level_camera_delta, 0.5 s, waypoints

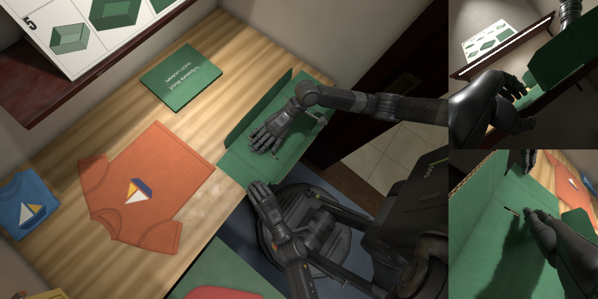R 245 869 385, 0 100 2, -76 2 -65, 31, tips 55 104 74, 27 144 96, 5 156 98, -18 146 97, -40 123 85. L 171 854 176, -37 61 70, 29 79 -54, 42, tips 15 -18 125, 21 -75 126, 4 -76 125, -13 -76 122, -27 -77 110. Base. Camera 857, 6 93 36, 100 -6 0

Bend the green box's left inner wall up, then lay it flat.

R504515501505500491484t500500500i499498503m497479521r499499501l500500500 L487491512500500500500t500500500m500500500l500501500 B500500500
